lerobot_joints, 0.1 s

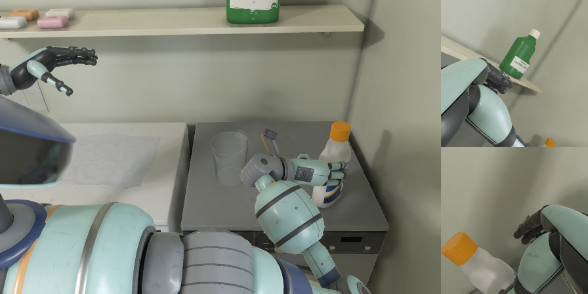R joints 16 44 -15 123 -26 -111 144, 513 -484 212, 81 -43 -40, -47 -88 -1, 88, tips 15 -4 124, 21 99 125, 4 98 125, -12 99 122. L joints 47 25 -6 119 80 -66 58, 501 77 473, -11 -96 -24, -93 19 -32, 96, tips 15 12 123, 21 -106 124, 4 -106 125, -13 -107 122. Torso joints 449. Camera -193 -255 775, 81 4 -59, 3 -100 -3
{"right_j1.pos": 16.2, "right_j2.pos": 43.9, "right_j3.pos": -15.5, "right_j4.pos": 123.2, "right_j5.pos": -25.8, "right_j6.pos": -110.7, "right_j7.pos": 143.6, "right_grip.pos": 91, "right_thumb_x.pos": 15.0, "right_thumb_y.pos": -4.5, "right_thumb_z.pos": 124.2, "right_index_x.pos": 21.0, "right_index_y.pos": 98.5, "right_index_z.pos": 125.3, "right_middle_x.pos": 4.0, "right_middle_y.pos": 98.0, "right_middle_z.pos": 125.3, "right_ring_x.pos": -12.5, "right_ring_y.pos": 99.1, "right_ring_z.pos": 121.7, "left_j1.pos": 47.2, "left_j2.pos": 24.8, "left_j3.pos": -6.5, "left_j4.pos": 119.2, "left_j5.pos": 80.1, "left_j6.pos": -66.3, "left_j7.pos": 58.3, "left_grip.pos": 100, "left_thumb_x.pos": 15.0, "left_thumb_y.pos": 11.9, "left_thumb_z.pos": 123.1, "left_index_x.pos": 21.1, "left_index_y.pos": -105.6, "left_index_z.pos": 124.2, "left_middle_x.pos": 4.0, "left_middle_y.pos": -106.2, "left_middle_z.pos": 125.3, "left_ring_x.pos": -12.6, "left_ring_y.pos": -106.9, "left_ring_z.pos": 121.5, "t1.pos": 449.3}

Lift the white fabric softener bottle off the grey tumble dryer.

{"right_j1.pos": 14.6, "right_j2.pos": 34.7, "right_j3.pos": -13.4, "right_j4.pos": 116.6, "right_j5.pos": -36.3, "right_j6.pos": -108.4, "right_j7.pos": 142.7, "right_grip.pos": 91, "right_thumb_x.pos": 15.1, "right_thumb_y.pos": -5.3, "right_thumb_z.pos": 124.3, "right_index_x.pos": 21.0, "right_index_y.pos": 97.8, "right_index_z.pos": 125.6, "right_middle_x.pos": 4.0, "right_middle_y.pos": 98.1, "right_middle_z.pos": 125.3, "right_ring_x.pos": -12.5, "right_ring_y.pos": 99.0, "right_ring_z.pos": 121.7, "left_j1.pos": 47.3, "left_j2.pos": 24.9, "left_j3.pos": -6.5, "left_j4.pos": 119.2, "left_j5.pos": 80.2, "left_j6.pos": -66.4, "left_j7.pos": 58.4, "left_grip.pos": 100, "left_thumb_x.pos": 15.0, "left_thumb_y.pos": 11.9, "left_thumb_z.pos": 123.1, "left_index_x.pos": 21.1, "left_index_y.pos": -105.6, "left_index_z.pos": 124.2, "left_middle_x.pos": 4.0, "left_middle_y.pos": -106.2, "left_middle_z.pos": 125.3, "left_ring_x.pos": -12.6, "left_ring_y.pos": -106.9, "left_ring_z.pos": 121.5, "t1.pos": 449.0}
